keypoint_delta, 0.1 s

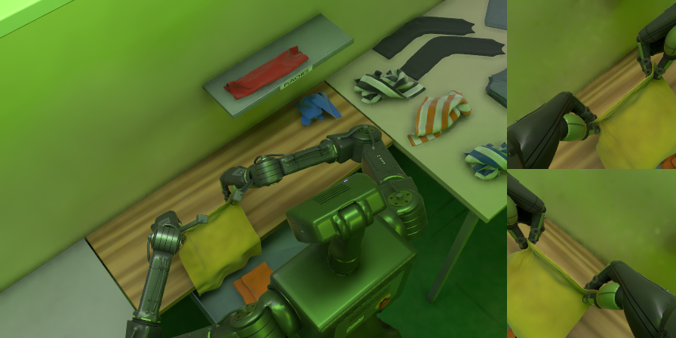R -140 1515 901, -12 98 -12, -77 -1 64, 0, tips 16 39 126, 25 50 126, 9 52 128, -10 43 56, -22 42 51. L -280 1516 790, 17 98 7, 43 -1 -90, 0, tips 15 -40 126, 24 -50 126, 7 -52 127, -10 -43 56, -22 -42 51. Base. Camera 2433, -4 83 55, 100 5 0

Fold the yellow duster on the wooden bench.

R486514518496501505496500505t500522493i497492497m497487493r500500500l500500500 L485512518498501504498500504t502478492i498508497m498512493r500500500l501501500 B500500500
